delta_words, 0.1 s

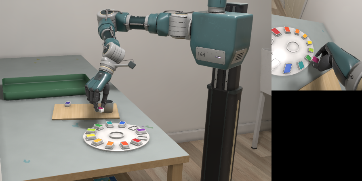R -125 513 1406, -2 100 1, -55 0 -84, 10, tips 15 28 124, 16 61 126, 6 44 69, -10 41 61, -21 40 56. Base. Camera 601, 1 30 95, 100 -3 0

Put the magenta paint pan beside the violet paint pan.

R right 53 near 33 ccw 7 tipright 1 close 10t500505499i501495499m500500500r500500500l500500500 B500500500
